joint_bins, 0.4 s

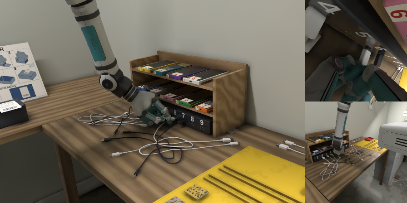R joints -20 69 94 68 -38 47, 681 79 14, 62 -38 -69, -27 -92 27, 2, tips 0 0 139, -21 8 90, 3 14 148, 12 4 117, 10 -7 115. Torso joints 808. Base. Camera 159 -779 459, 45 82 -34, 86 -50 -7

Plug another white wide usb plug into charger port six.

129 126 131 123 129 133 1 128 118 133 128 128 128 128 128 128 128 129 128 128 128 128 128 128 128 128
